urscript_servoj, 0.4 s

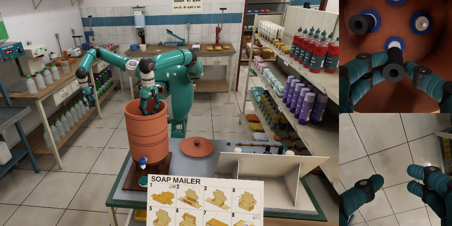R joints 76 116 -77 119 104 -73 -69, 307 -474 980, 0 0 -100, 2 100 0, 28, tips 0 -23 145, 12 22 146, -12 22 147. L joints 129 40 -119 47 -43 92 173, 585 173 1160, -1 0 -100, -86 51 1, 17, tips 0 18 145, 12 -17 146, -12 -16 146. Torso joints 479. Base. Camera 1433 622 1666, -81 -34 -47, -36 93 -4
servoj([1.3180, 2.0247, -1.3503, 2.0829, 1.8170, -1.2787, -1.2051]) # right
rq_move(199) # right
set_thumb([0.000, -0.023, 0.145]) # right
set_index([0.012, 0.022, 0.146]) # right
set_middle([-0.012, 0.022, 0.147]) # right
servoj([2.2538, 0.6900, -2.0769, 0.8195, -0.7483, 1.5992, 3.0113]) # left
rq_move(220) # left
set_thumb([0.000, 0.018, 0.145]) # left
set_index([0.012, -0.017, 0.146]) # left
set_middle([-0.012, -0.016, 0.146]) # left
set_torso([0.479])
set_base([0.000, 0.000, 0.0000])

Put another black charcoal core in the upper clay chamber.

servoj([1.3188, 2.0264, -1.3496, 2.0833, 1.8179, -1.2790, -1.2059]) # right
rq_move(198) # right
servoj([2.2609, 0.7021, -2.1208, 0.8713, -0.7200, 1.5441, 3.0134]) # left
rq_move(250) # left
set_thumb([0.000, 0.014, 0.144]) # left
set_index([0.012, -0.015, 0.146]) # left
set_middle([-0.012, -0.013, 0.145]) # left
set_base([0.000, 0.000, 0.0001])
